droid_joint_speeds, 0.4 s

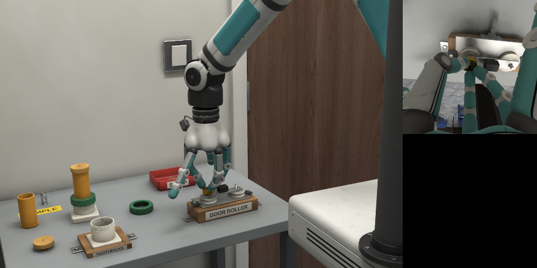R joints -29 21 113 0 45 163, 482 232 79, 0 0 -100, -70 -72 0, 11, tips 0 -14 146, 112 -36 130, 8 11 147, -8 11 147, -110 -36 132. Torso joints 666. Base. Camera -524 627 499, 90 -34 -27, -36 -93 -3

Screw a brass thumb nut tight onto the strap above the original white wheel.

[0.00, -0.03, -0.01, -0.01, 0.04, 0.08, 0.93, 0.000, 0.000, 0.000, 0.000, 0.000, 0.000, 0.002, 0.000, -0.003, 0.000, 0.003, -0.001, 0.000, 0.000, 0.000, 0.000, 0.000, 0.000, 0.000]
